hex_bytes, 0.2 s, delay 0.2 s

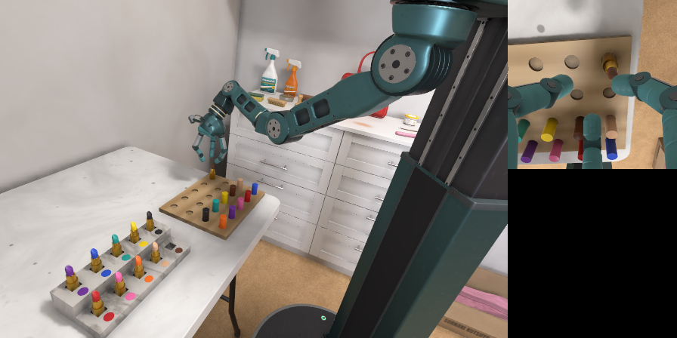R -104 436 903, 0 100 -1, 86 0 51, 41, tips 0 -29 152, 25 15 152, -25 14 152. Base. Camera 551, 6 46 89, 99 -12 0

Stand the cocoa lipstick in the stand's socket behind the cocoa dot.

81A82283E7FC8147FDB8F800800800800800800800800800800800800
